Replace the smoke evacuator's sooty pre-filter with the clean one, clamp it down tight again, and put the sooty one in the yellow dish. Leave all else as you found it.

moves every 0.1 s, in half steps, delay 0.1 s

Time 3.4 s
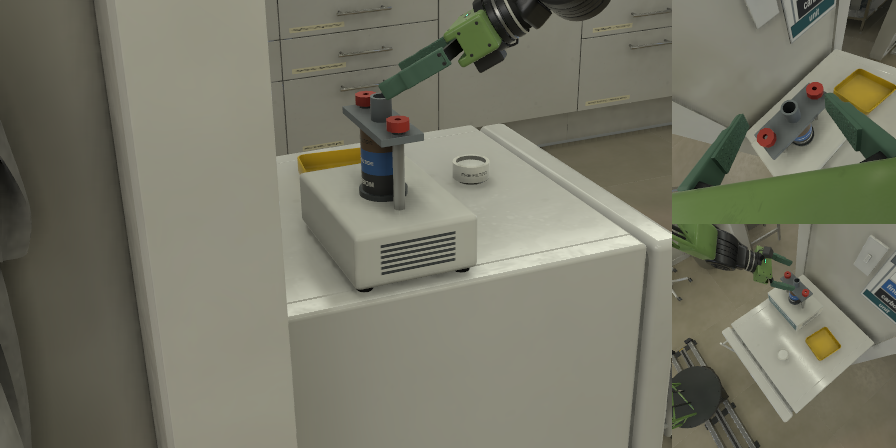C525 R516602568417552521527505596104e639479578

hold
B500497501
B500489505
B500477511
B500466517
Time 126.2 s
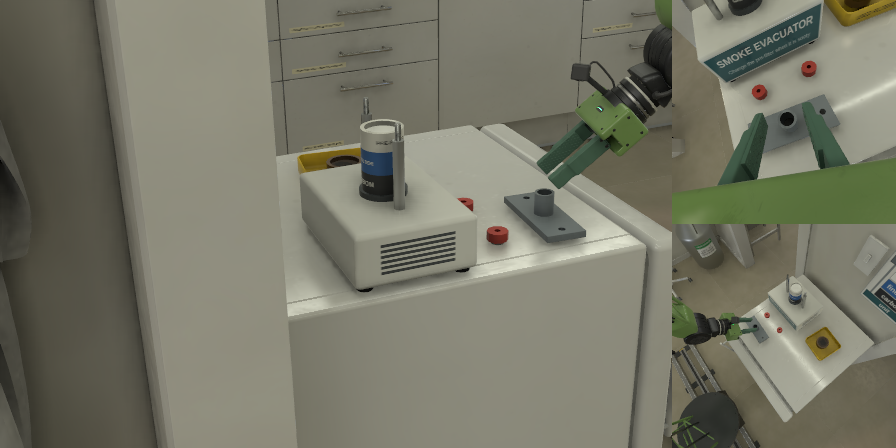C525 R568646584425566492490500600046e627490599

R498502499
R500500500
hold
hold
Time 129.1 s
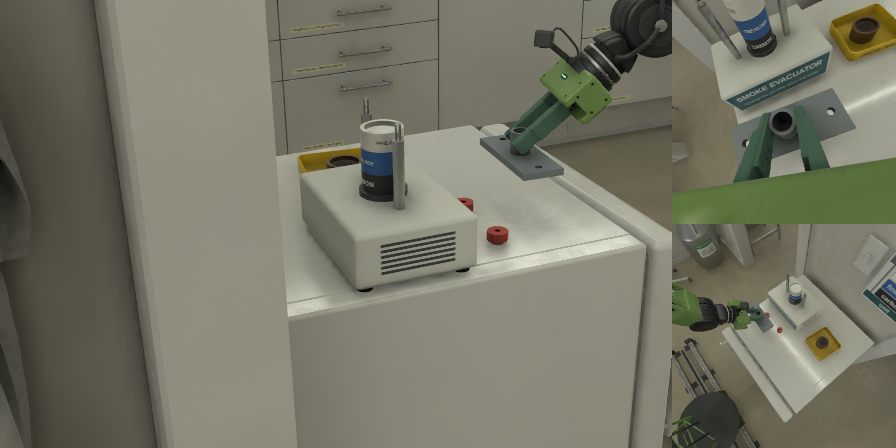C525 R551628580425566491488500599026e633479611

R416422480498496501500
R412430477
R408436478501496502500
R405442475501496502500
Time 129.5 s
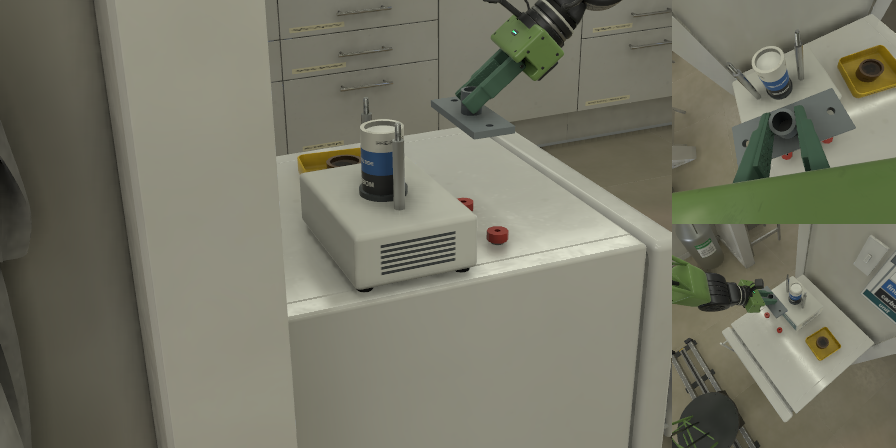C525 R535614577426566490486500599026e635476617

R403448478500496500500
R405458477
R416478478499498502500
R431496483499498502500
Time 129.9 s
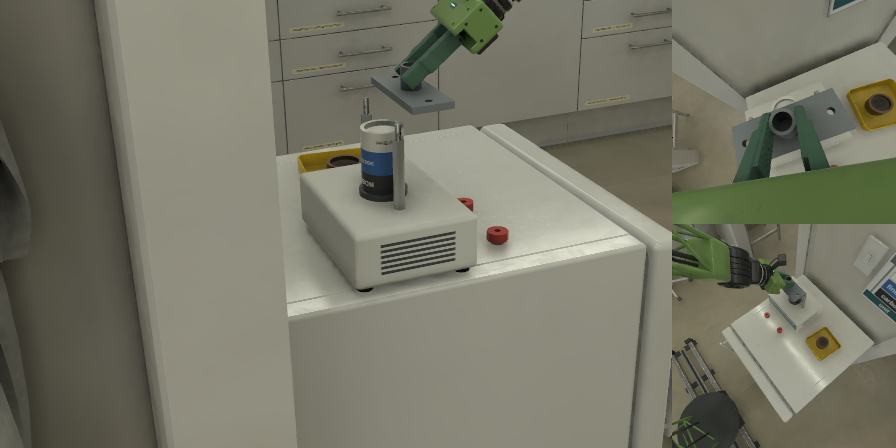C525 R513604571426566488484500599026e628479619

R458512490
R483520496
R498514499
hold
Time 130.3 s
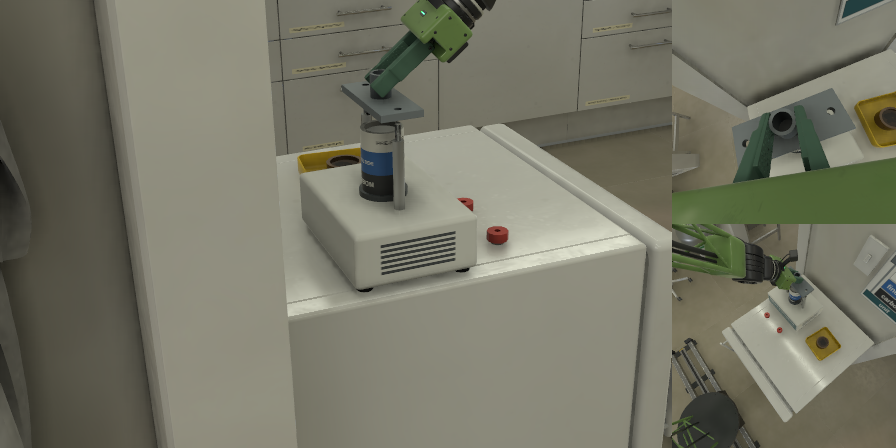C525 R507607570426566487483500599026e624482618

hold
hold
R500508500
R500514500
R500516500
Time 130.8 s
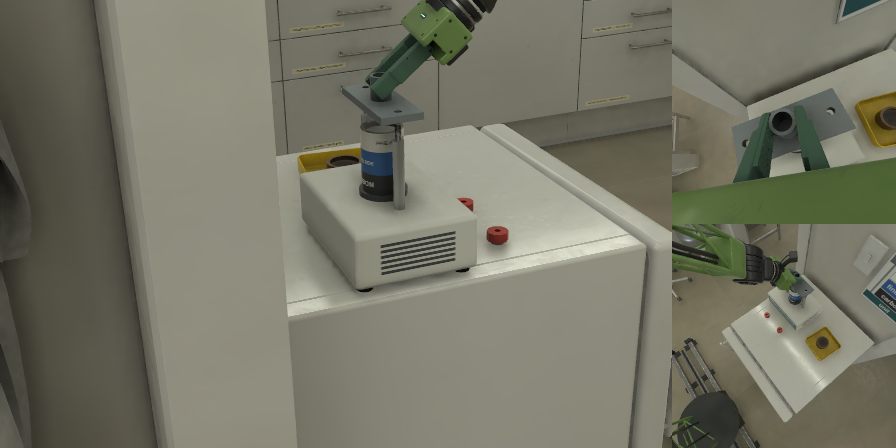C525 R507608570426566487483500599026e623483618

R500510500
hold
hold
hold
